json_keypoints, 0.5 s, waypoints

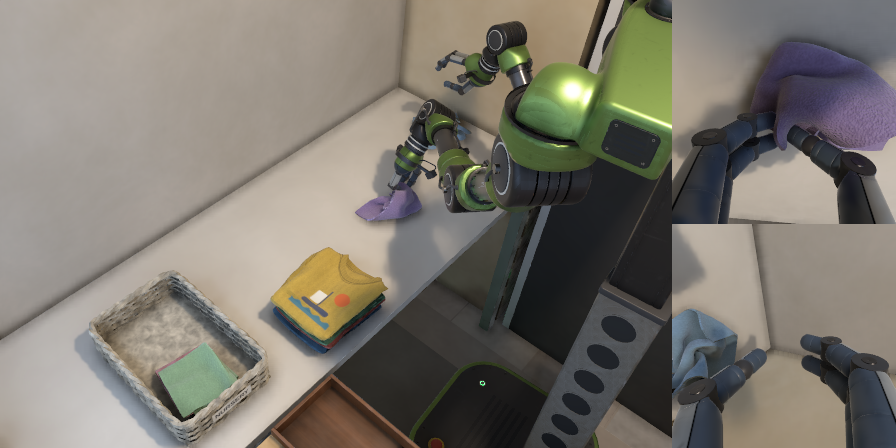R 586 -398 1081, 86 -7 -51, 51 -4 86, 33, tips 0 -26 146, 12 24 147, -12 24 147. L 540 -149 865, 17 -5 -98, 11 99 -4, 6, tips 0 10 142, 12 -14 145, -12 -11 145. Base. Camera -140 978 2050, 44 -54 -72, -77 -64 1
{"right": {"points": [482.8, -390.5, 1142.4, 572.3, -397.3, 1058.4, 599.3, -399.3, 1104.3], "thumb": [0.0, -25.9, 146.0], "index": [11.5, 24.3, 146.8], "middle": [-11.5, 24.5, 147.0]}, "left": {"points": [519.1, -142.4, 982.9, 541.2, -136.2, 864.5, 538.5, -161.6, 865.4], "thumb": [0.0, 9.9, 141.9], "index": [11.5, -14.2, 145.4], "middle": [-11.5, -11.2, 144.5]}, "base": [0.0, 0.0, 0.000]}

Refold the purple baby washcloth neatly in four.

{"right": {"points": [482.6, -389.8, 1142.8, 572.0, -396.7, 1058.7, 599.1, -398.7, 1104.7], "thumb": [0.0, -25.1, 145.9], "index": [11.5, 24.4, 146.8], "middle": [-11.5, 23.7, 146.9]}, "left": {"points": [519.3, -144.1, 986.4, 541.6, -134.6, 867.7, 538.1, -166.8, 868.9], "thumb": [0.0, 18.4, 145.5], "index": [11.5, -17.6, 147.0], "middle": [-11.5, -17.4, 146.8]}, "base": [0.0, -0.1, -0.001]}
